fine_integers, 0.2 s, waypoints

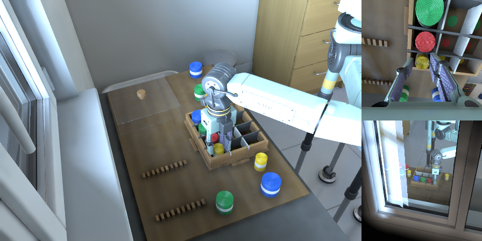R 671 13 78, 0 0 -100, -100 -9 0, 39. Base. Camera 950 540 781, -22 -68 -70, -93 37 -7
67081,1274,7820,-23152,21231,-8,3941,0,0,0

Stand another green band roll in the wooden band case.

67183,1557,9520,-23170,21234,-5,3938,-21,5,1
